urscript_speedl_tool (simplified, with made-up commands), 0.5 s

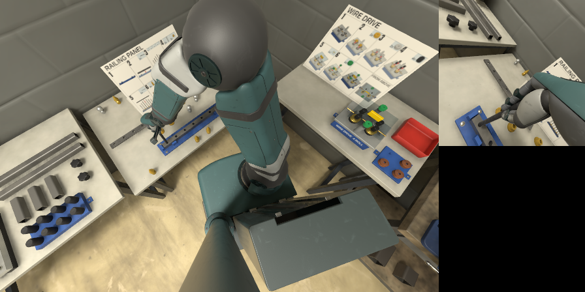R -275 635 320, 0 100 0, -87 0 50, 0, tips 14 38 124, 23 49 125, 6 58 125. Base. Camera 814, 0 93 36, 100 0 0

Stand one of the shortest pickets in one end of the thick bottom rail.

speedl(in_tool([0.001, 0.000, 0.003, 0.00, 0.00, 0.00]), a=5)
rq_move(255)
set_thumb([0.003, -0.018, 0.005])
set_index([0.001, 0.004, 0.002])
set_middle([0.001, 0.017, 0.007])
set_base([0.000, 0.000, 0.000])
